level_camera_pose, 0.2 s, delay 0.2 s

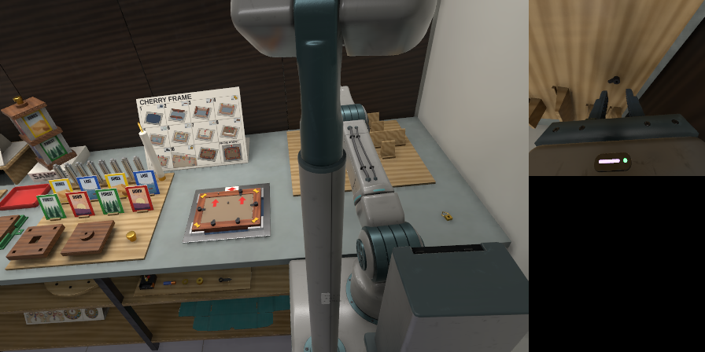R 237 709 1166, 38 91 14, -34 0 94, 32. Base. Camera 768, -8 63 77, 99 13 0
R559677542538591514466500594032 B500500500

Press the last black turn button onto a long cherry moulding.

R559682542539591514466500594032
